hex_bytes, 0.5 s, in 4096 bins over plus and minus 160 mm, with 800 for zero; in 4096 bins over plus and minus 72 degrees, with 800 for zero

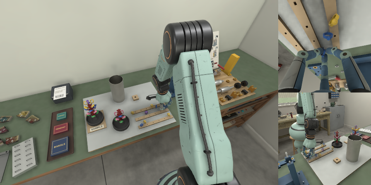R 167 697 531, 21 98 3, 42 -12 90, 9, tips 0 -13 146, 11 7 147, -10 6 147. Base. Camera 736, 0 73 68, 100 0 0

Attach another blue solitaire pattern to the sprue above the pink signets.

7E681376F800800800FFF80082C8007BE7E28038357E87FD800800800
